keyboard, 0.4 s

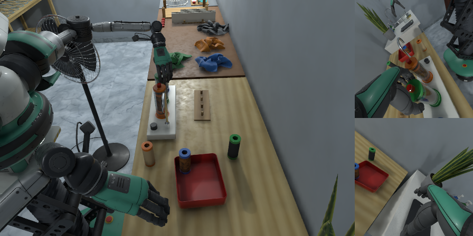R -111 502 270, 0 100 0, 100 0 0, 96, tips 15 -12 123, 21 106 124, 4 106 125, -13 107 122, -28 104 102. L -107 621 999, 0 100 0, -22 0 98, 64, tips 15 -7 125, 21 -86 125, 4 -86 125, -13 -87 122, -28 -87 109. Base. Camera 806, -3 66 75, 100 4 0

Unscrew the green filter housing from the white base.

L> d1 r1 w1 k1 e36 x12 thumb 0 -3 0 index 0 4 0 middle 0 4 0 ring 0 4 0 little 0 3 0
